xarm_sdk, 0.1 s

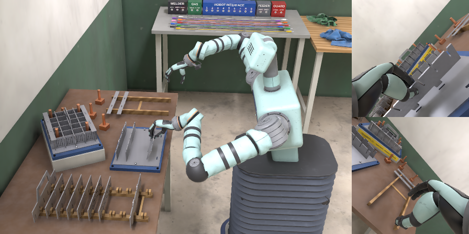R 496 -321 167, 14 0 -99, 99 0 14, 52, tips 13 7 105, 18 72 105, 3 72 105. L 563 39 76, 50 2 -86, -86 1 -50, 0, tips 13 -33 104, 17 -44 105, 4 -44 105. Base. Camera 353 1553 1105, 6 -85 -52, -100 -8 0
right.set_servo_cartesian([496.0, -320.6, 167.5, 171.9, -0.2, 90.1])
right.set_gripper_position(552)
right.move_thumb(12.7, 7.1, 104.6)
right.move_index(17.6, 72.0, 105.3)
right.move_middle(3.4, 72.1, 105.2)
left.set_servo_cartesian([562.9, 39.4, 75.6, -149.9, 1.0, -89.8])
left.set_gripper_position(0)
left.move_thumb(12.9, -32.8, 103.7)
left.move_index(17.4, -43.6, 104.7)
left.move_middle(3.5, -43.9, 105.1)
base.move(0.0, 0.0, 0.0)

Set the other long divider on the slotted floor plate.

right.set_servo_cartesian([496.0, -320.6, 167.5, 171.9, -0.1, 90.1])
right.set_gripper_position(551)
right.move_thumb(12.8, 7.1, 104.6)
right.move_index(17.6, 72.1, 105.3)
right.move_middle(3.4, 71.9, 105.1)
left.set_servo_cartesian([563.0, 39.5, 74.7, -148.8, 1.6, -90.1])
left.move_thumb(14.0, -44.3, 99.2)
left.move_index(16.8, -36.7, 101.7)
left.move_middle(3.8, -40.0, 102.7)
base.move(0.0, 0.2, 0.0)
